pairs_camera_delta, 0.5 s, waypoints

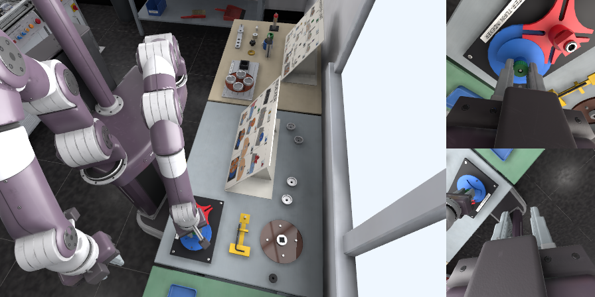R -261 270 564, 4 55 83, -75 56 -34, 33. L -100 288 858, 4 55 84, 90 -38 21, 24. Base. Camera 1737, -3 -55 -84

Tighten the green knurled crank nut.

R: position x=+0 y=+0 z=+0 | L: position x=-1 y=+0 z=+0 rotation rx=+0.1 ry=+0.2 rz=+0.3 grip=+12 | base forward=+0 left=+0 turn_left=+0.0
